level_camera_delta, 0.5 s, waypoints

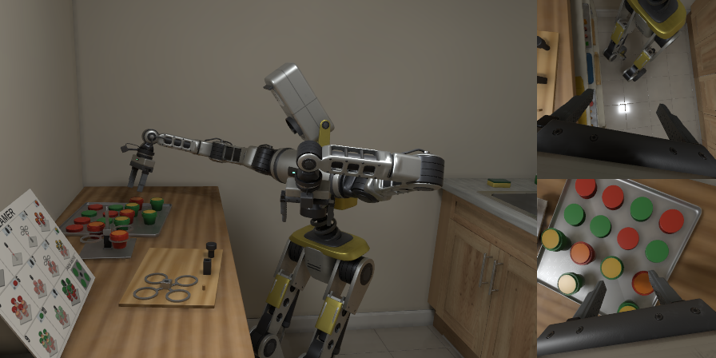R -510 496 1770, -25 94 -23, -65 1 76, 74. L 120 402 1185, 6 91 42, 99 0 -14, 110. Base. Camera 607, 1 24 97, 100 -4 0

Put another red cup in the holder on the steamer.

R495525535501499500500 L499500500499501500500 B500500500
